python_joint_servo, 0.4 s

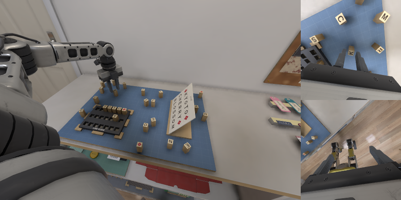R joints 125 52 -90 127 -56 99 -102, 290 -170 264, 0 0 -100, 0 -100 0, 110. L joints 112 78 -123 79 97 -79 81, 413 531 63, 0 0 -100, 99 -15 0, 30. Torso joints 349. Base. Head 37 40. Camera 108 51 432, 61 46 -65, 60 -80 0
right.servo_j([2.187, 0.902, -1.570, 2.212, -0.970, 1.720, -1.784])
right.gripper.move(0.110)
left.servo_j([1.956, 1.354, -2.153, 1.385, 1.688, -1.381, 1.415])
left.gripper.move(0.030)
torso.move(0.349)
base.move(0.000, 0.000, 0.000)
head.move(0.648, 0.702)

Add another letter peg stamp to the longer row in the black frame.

left.servo_j([1.912, 1.346, -2.159, 1.376, 1.696, -1.333, 1.405])
left.gripper.move(0.000)
